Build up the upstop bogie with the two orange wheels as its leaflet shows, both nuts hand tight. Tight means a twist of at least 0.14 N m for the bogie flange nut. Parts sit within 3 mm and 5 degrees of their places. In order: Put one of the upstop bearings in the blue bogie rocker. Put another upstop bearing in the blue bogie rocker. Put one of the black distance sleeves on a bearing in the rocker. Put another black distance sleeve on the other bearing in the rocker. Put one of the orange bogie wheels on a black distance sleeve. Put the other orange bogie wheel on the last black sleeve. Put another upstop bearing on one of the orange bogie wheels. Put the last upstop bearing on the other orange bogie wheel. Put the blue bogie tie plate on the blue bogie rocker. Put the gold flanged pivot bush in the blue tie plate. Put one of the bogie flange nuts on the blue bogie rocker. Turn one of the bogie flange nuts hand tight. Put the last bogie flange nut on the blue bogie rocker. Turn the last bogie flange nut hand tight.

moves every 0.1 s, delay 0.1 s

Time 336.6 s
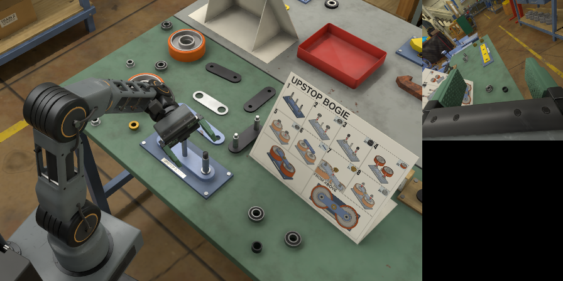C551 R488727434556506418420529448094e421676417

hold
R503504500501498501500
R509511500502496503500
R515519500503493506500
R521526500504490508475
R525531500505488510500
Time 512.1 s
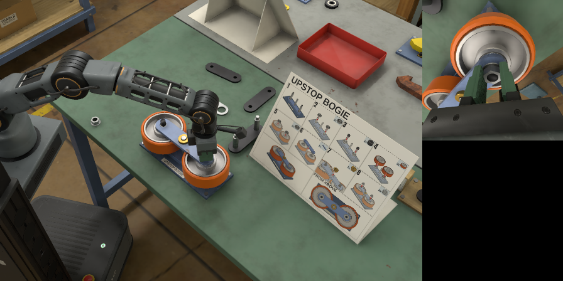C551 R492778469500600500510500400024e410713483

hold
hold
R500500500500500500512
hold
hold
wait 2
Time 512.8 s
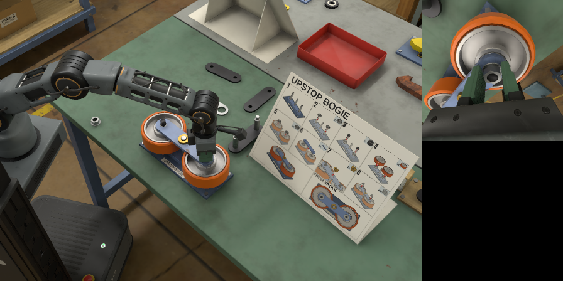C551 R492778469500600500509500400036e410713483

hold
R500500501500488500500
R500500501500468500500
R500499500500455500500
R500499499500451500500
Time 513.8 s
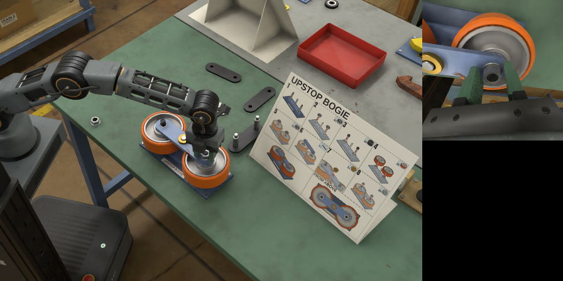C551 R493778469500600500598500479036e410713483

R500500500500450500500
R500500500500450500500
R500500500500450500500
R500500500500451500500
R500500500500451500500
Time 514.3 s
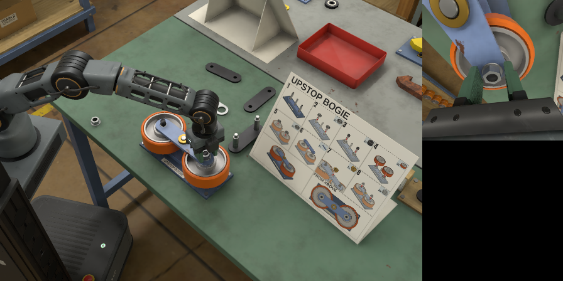C551 R493778470500600500573500568036e410713483

R499500500499451500500
R499500500499450499500
R500499500500450500500
R500499500500451500500
R500500500500451500500
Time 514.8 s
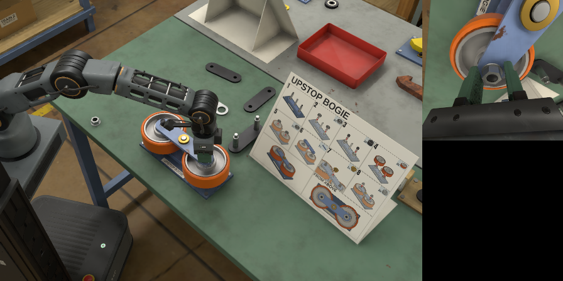C551 R492778469501600500478500598036e410712483

R500500500499451500500
R500500500499450500500
R500500500500450500500
R500500500500462500500
R500500500500482500500
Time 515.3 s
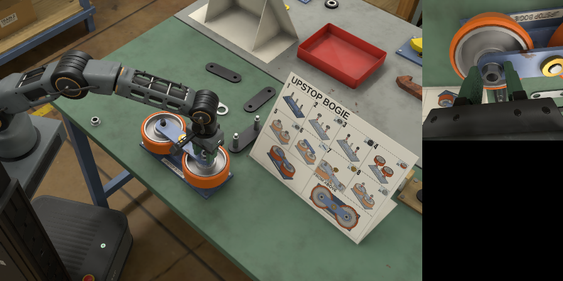C551 R492778469500600500411500545036e410713483

hold
hold
R500500500500500500483
hold
hold
hold
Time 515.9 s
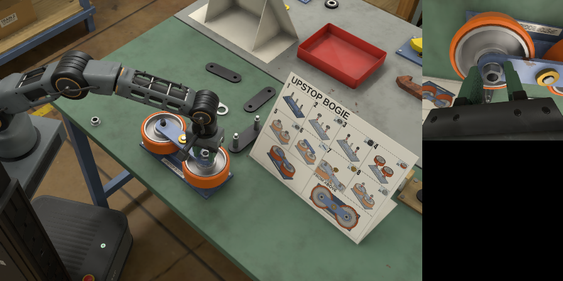C551 R492778470500600501409500541028e410713483

hold
hold
R500500500500512500493
R500500500500534500504
R500500500500548500500
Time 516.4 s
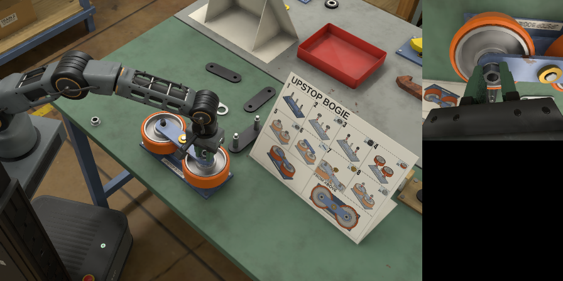C551 R493778469500600500421500562024e410713483

R500500500500552500500
R500500500500552500500
R500500500501552500500
R500500500501551500500
R499500500501552500500
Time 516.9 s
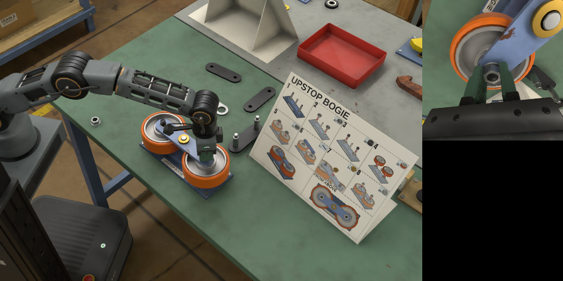C551 R493778469501600500509500600024e410713483

R499500500501552500500
R500500501501552500500
R500500501501552500500
R500500501501552500500
R500500501501552500500
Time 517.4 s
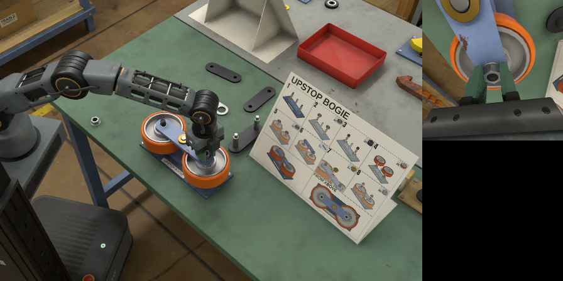C551 R493778469500600500589500546024e410713483

R500500501501552500500
R500500501501553500500
R500500501501553500500
R500500501501552500500
R500500501500551500500
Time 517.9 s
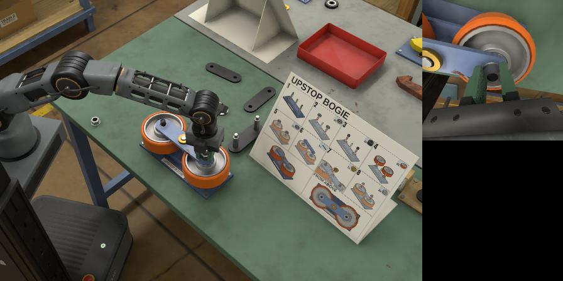C551 R492778469500600500586500450024e410713483

R500500501500545500500
R500500501501533500500
R500500500501525500500
R500500500500522500500
R500500501500522500500
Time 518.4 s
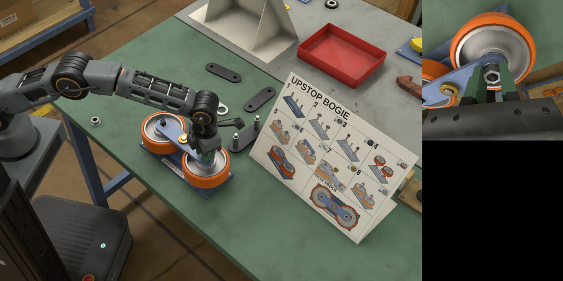C551 R492778469500600500541500409024e410713483

R500500501500522500500
R500500501500517500500
R500500501500508500500
hold
hold
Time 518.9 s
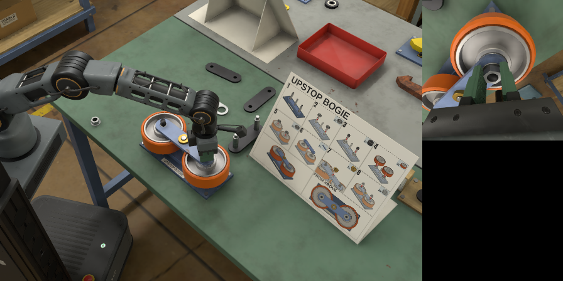C551 R493778469500600500519500402024e410713483

R500500500500501500518
hold
hold
hold
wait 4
R500491500
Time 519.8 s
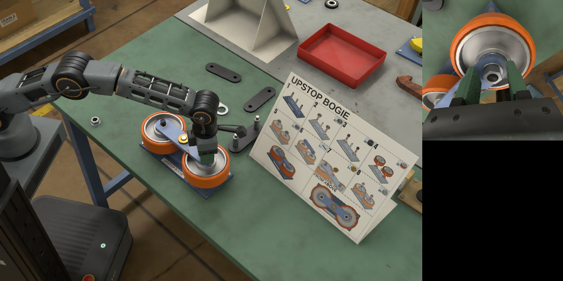C551 R493778469500600500518500402042e410713483

R499482501500500499500
R495474503501499497500
R490472507501498494500
R482479512502497490500
R476489516503495486500
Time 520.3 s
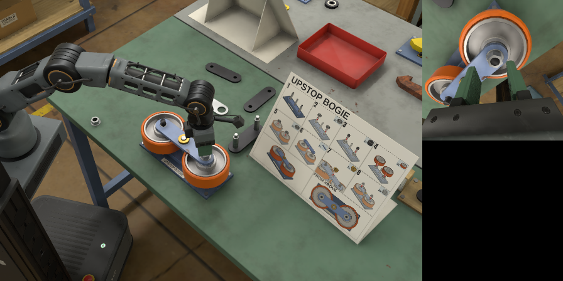C551 R488767473510600502521500402042e401700485

R472494518504495485500
R472496519504495485500
R472498519504494485500
R472498519505494485500
R472497518505494485500
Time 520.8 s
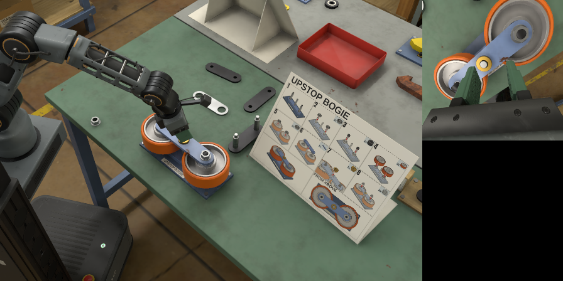C551 R473764483538592513532500405042e378683489

R472498518505494486500
R473498517506494487500
R474498516506494487500
R477498515505494489500
R481498513504495491500
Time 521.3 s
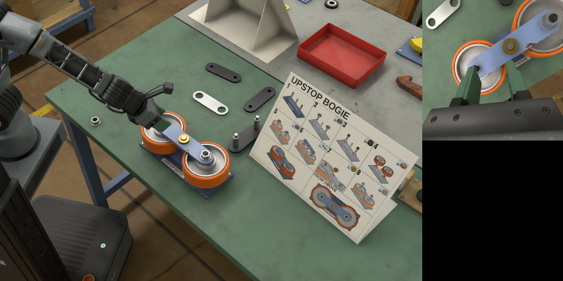C551 R460763491557578526541500409042e361676491

R486499510504496493500
R491499507503497495500
R496499504
hold
R500500500
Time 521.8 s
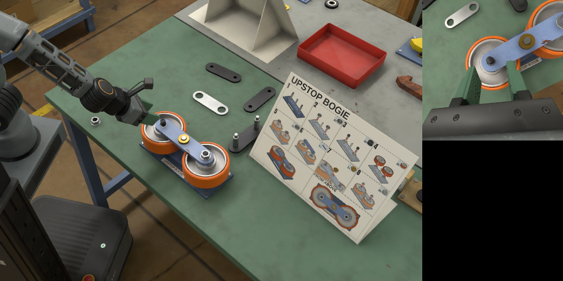C551 R454762495563571532546500411042e356675492

hold
B499500501
B493500511
B482500527
R499500499 B474499540
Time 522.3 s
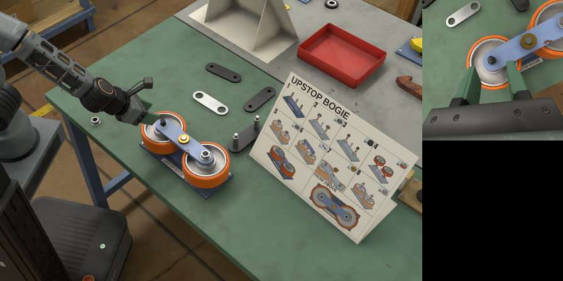C551 R453762496561571535549500413042e355676489

B475499540
B484499526
R501500502
R501500501
hold
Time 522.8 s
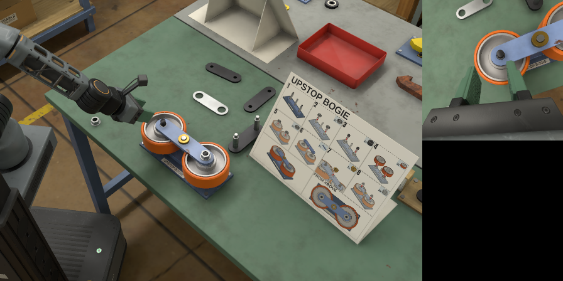C551 R450762498558571540556500417042e353675483

hold
hold
hold
R498501502499497501500
R495502504499493502500
